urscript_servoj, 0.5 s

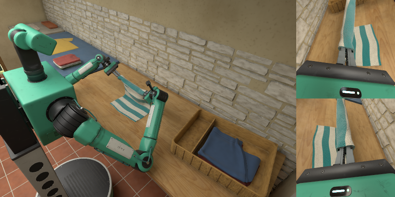R joints 34 33 -20 106 -94 76 -66, 610 -141 193, 23 83 -50, 90 0 43, 6. L joints 34 33 -20 106 -94 76 -66, 608 145 197, 23 -83 -51, -90 1 -43, 4. Torso joints 617. Base. Camera -72 -829 915, 56 55 -62, 72 -70 4
servoj([0.5984, 0.5754, -0.3482, 1.8438, -1.6458, 1.3195, -1.1591]) # right
rq_move(242) # right
servoj([0.6021, 0.5826, -0.3427, 1.8506, -1.6451, 1.3308, -1.1564]) # left
rq_move(245) # left
set_torso([0.617])
set_base([0.000, 0.000, 0.0000])

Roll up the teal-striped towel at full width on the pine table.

servoj([0.6307, 0.5096, -0.3985, 1.6098, -1.6568, 1.2781, -1.3475]) # right
rq_move(239) # right
servoj([0.6334, 0.5158, -0.3947, 1.6181, -1.6612, 1.2853, -1.3457]) # left
rq_move(255) # left
set_base([0.000, 0.000, -0.0001])
